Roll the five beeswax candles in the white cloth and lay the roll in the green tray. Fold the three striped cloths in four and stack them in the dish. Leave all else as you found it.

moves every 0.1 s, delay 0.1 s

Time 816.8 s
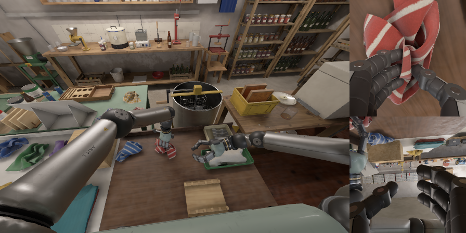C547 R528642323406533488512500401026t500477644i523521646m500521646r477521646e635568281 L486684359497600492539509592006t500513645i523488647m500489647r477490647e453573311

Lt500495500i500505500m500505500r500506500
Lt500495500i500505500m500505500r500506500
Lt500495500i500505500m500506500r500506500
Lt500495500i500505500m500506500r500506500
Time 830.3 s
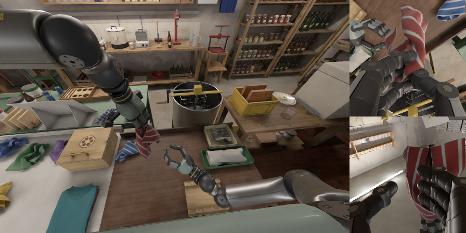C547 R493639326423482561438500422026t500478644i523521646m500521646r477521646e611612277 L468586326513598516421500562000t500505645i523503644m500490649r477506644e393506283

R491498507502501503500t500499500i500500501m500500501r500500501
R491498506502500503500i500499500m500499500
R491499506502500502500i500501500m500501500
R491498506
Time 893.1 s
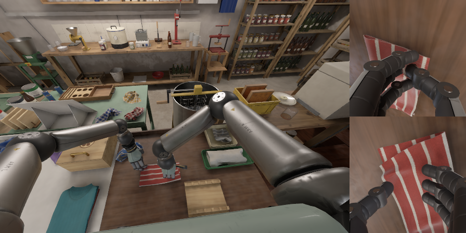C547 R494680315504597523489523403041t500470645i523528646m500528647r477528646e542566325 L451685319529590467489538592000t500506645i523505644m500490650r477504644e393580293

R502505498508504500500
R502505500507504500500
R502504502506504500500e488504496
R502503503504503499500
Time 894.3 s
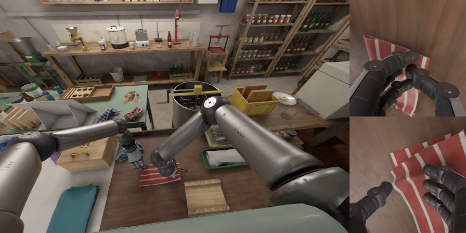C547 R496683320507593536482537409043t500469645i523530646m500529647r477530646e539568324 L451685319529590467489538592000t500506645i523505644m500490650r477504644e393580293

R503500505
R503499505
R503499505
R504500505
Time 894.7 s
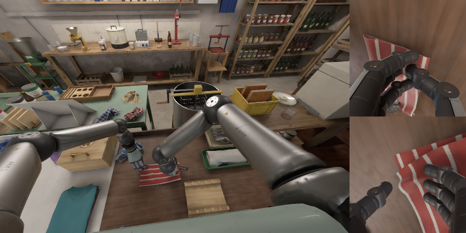C547 R497683323507593536482537409043t500469645i523530646m500529647r477530646e540568324 L451685319529590467489538592000t500506645i523505644m500490650r477504644e393580293

R504500505
R503499505e509504501
R503499504e512507501
R503500504e511506501
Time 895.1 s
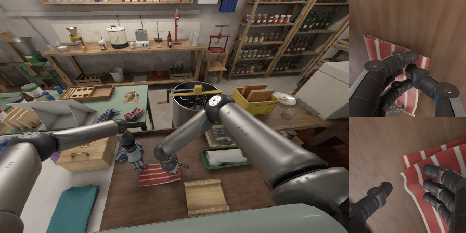C547 R498683325507593536482537409043t500469645i523530646m500530647r477530646e544569325 L451685319529590467489538592000t500506645i523505644m500490650r477504644e393580293

R504500505e506503500
R503500505e505500501
R503499504
R503499503
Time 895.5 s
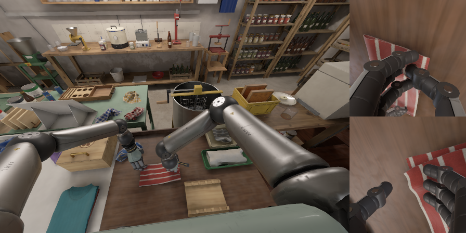C547 R499684328507593536482537409044t500469645i523530646m500530647r477530646e546569325 L451685319529590467489538592000t500506645i523505644m500490650r477504644e393580293

R502500502
R502500502
hold
hold
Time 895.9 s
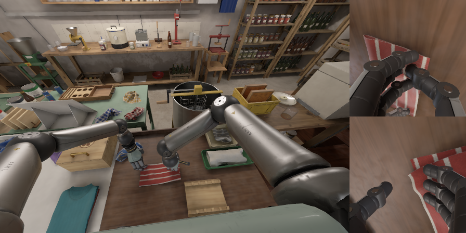C547 R500684329507593536482537409043t500469645i523530646m500530647r477530646e547569325 L451685319529590467489538592000t500506645i523505644m500490650r477504644e393580293

hold
Lt500491495i500498500m500513494r500498500
Lt500501498i500489502m500503496r500489502
Lt500512500i500483502m500493498r500479503
Lt500516500i500478502m500490497r500483501
Lt500517501i500482502m500489498r500484501
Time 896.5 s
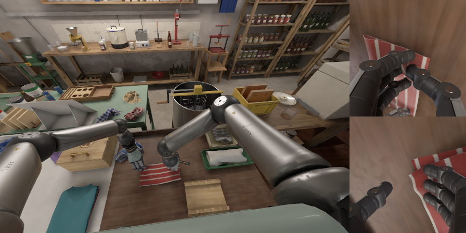C547 R500684329507593536482537409044t500469645i523530646m500530647r477530646e547569325 L451685319529590467489538592004t500510644i523495645m500488648r477492646e393580293

Lt500510500m500493499
Lt500504500m500497500
Li500498500
hold
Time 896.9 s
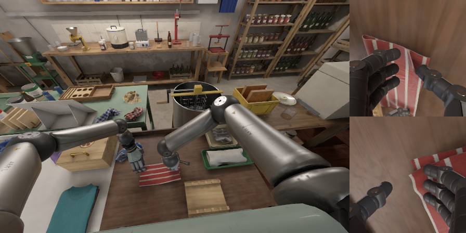C547 R500684329507593536482537409044t500469645i523530646m500530647r477530646e547569325 L451685319529590467489538592025t500522645i523480647m500480647r477481647e393580293

Lr500499500
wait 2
R501498500t500497500i500503500m500503500r500503500 L501499501t500503500i500496500m500497500r500496500
R502497501 L501498503t500504500
R504495503t500497500i500503500m500503500r500503500 L501496505501500501500m500497500
R504494504499501500500i500501500r500501500 L500495507
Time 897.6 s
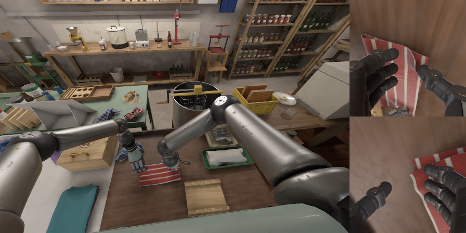C547 R500683330507593536482537409047t500467645i523532646m500532647r477532646e548568326 L451684320529590467489538592029t500524645i523477647m500477647r477477647e394580293

R505491504498502500500t500496500i500504500m500504500r500504500 L500493508501500501500
R505489504496503501500t500498500i500502500m500502500r500502500 L500491507502500500500
R504488501494504502500t500495500i500505500m500505500r500505500 L501489505503500500500
R503487499492505502500t500493500i500507500m500507500r500507500 L500488503504500501500
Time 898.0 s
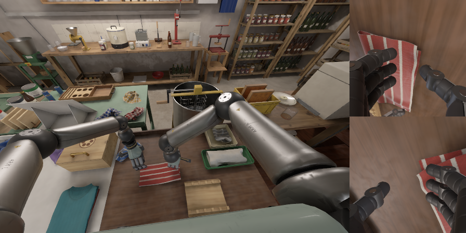C547 R502679332507595531478532408052t500464645i523534646m500534647r477534646e552565327 L450681324528591469489535593032t500526645i523476647m500476647r477476647e393578294

R501488496492505503500t500490500i500510500m500510500r500510500 L500488502504500501500
R499490493492505503500t500488500i500511500m500511500r500511500 L501489501505500500500
R498491491492505503500 L501490499505500500500
R498490491492504503500i500505500r500505500 L501490499505500501500
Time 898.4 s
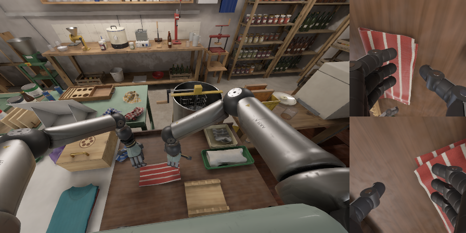C547 R501675330505598519470520407072t500455645i523544647m500544647r477544647e558562328 L450677325527593475488529595032t500526645i523476647m500476647r477476647e389575291

R498491491492504503500 L501490499505500501500
R498491492492504503500 L501491499505500501500
R498492492493504502500 L501492499505500500500
R498493493494503502500m500501500 L501492499504500500500
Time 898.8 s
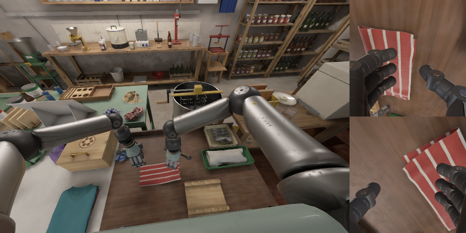C547 R500671326502600507464507407079t500451645i523547647m500547647r477547647e562561328 L450673325526595482488521597032t500526645i523476647m500476647r477476647e385573289

R499495494495503502500 L500494499503500500500
R500497495497502501500 L500496499502501501500
R500498497
L502498499501500500500
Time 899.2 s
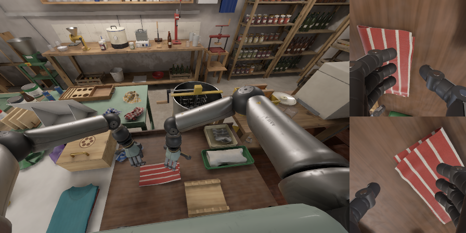C547 R499669324500600501461501408080t500451645i523547647m500548647r477547647e563561328 L450671325525596486489517598032t500526645i523476647m500476647r477476647e384572288

Le501497502
hold
hold
R500500498499503501500t500498500i500502500m500502500r500502500 L499498500500501501500t500499500i500501500
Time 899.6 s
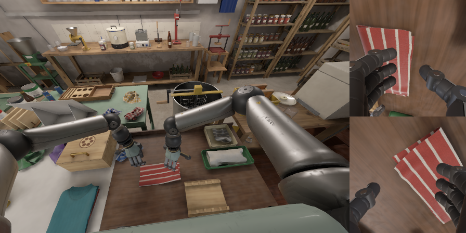C547 R499669324500600501461501408080t500451645i523547647m500548647r477547647e563561328 L450671325525596487488517598032t500526645i523476647m500476647r477476647e384571288

R498501497499506501500t500495500i500505500m500505500r500505500 L496496502501501502500m500501500r500501500
R495501496500509500500t500491500i500509500m500508500r500509500 L494493504502502503500
R493501495501512500500t500489500i500511500m500511500r500511500 L491491505503503505500
R491501494500515500500t500488500i500512500m500511500r500511500 L489490506504504506500
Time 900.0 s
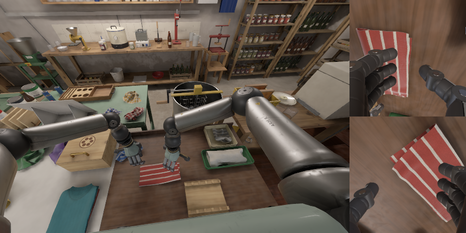C547 R497670323500600500451500413090t500446645i523553647m500553647r477553647e562563327 L448669327522597488490514598031t500525645i523477647m500477647r477477647e384569289

R490501493500517500500t500490500i500508500r500508500 L488489507504504506500
R491502493500517500500 L488489508504504507500
R491502493500517500500t500497500e491506499 L488489507504504507500
R490502493500517501500e490505499 L488488507504504506500
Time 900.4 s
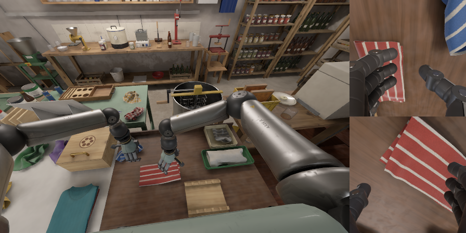C547 R493671320500600500431500428109t500436645i523562647m500562647r477562647e558567327 L442665331512599493495508600030t500525645i523477647m500477647r477477647e384565290

R489503493500517501500t500501500 L487488508504505506500
R489504493500517500500t500497500i500504500m500504500r500503500 L487488509504505506500
R489506493500516500500t500495500i500505500m500506500r500505500 L487487511503505505500e503484505
R490507494500514500500 L487487512502505503500e503481505
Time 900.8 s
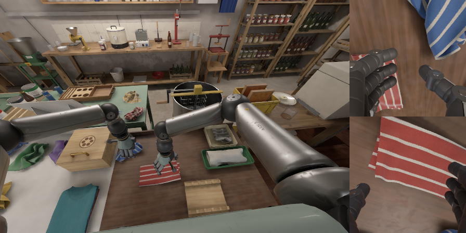C547 R488672317500600499414500449113t500434645i523565647m500564647r477564647e553570326 L436659335503600498502502600030t500525645i523477647m500477647r477477647e384559291

R491508494500513500500i500502500 L487486514501506502500e503483504
R491508495501512501500 L487486514501506501500
R491509494501511501500 L488486514500506500500
R491510494500510500500 L487487514500506500500e503487503
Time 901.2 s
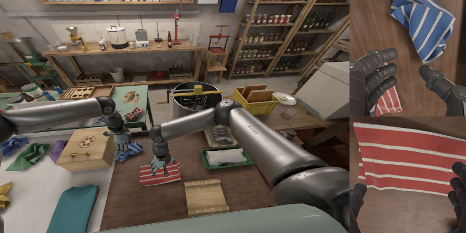C547 R483676315499600500406499467121t500430645i523568647m500568647r477568647e549575324 L429654341500600500511500599030t500525645i523477647m500477647r477477647e384554291

R491510495500510500500 L488487514500506500500e505482505
R492509495500510501500 L489487513500506500500
R494508496500508501500 L491489511500505501500
R495506496500506500500 L493492507500503501500
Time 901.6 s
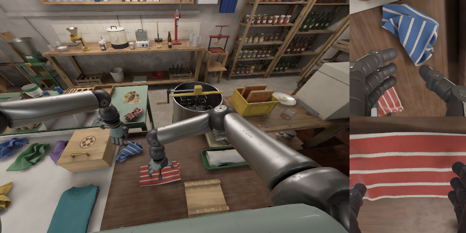C547 R479682313499600499402499481121t500430645i523568647m500568647r477568647e546580322 L424650347501600499520500598030t500525645i523477647m500477647r477477647e386549292

R497503497501504500500 L496494505500502500500
R499501498 L498496502
hold
hold
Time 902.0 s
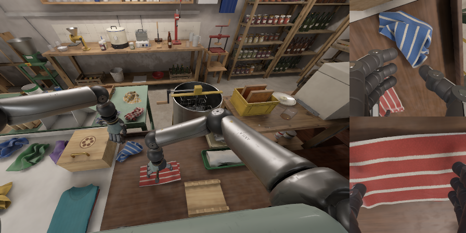C547 R478683312499600500401499486121t500430645i523568647m500568647r477568647e545581322 L422648349500600499523501597030t500525645i523477647m500477647r477477647e386548292

hold
R501500499
R501501499
R501503499
R501504498
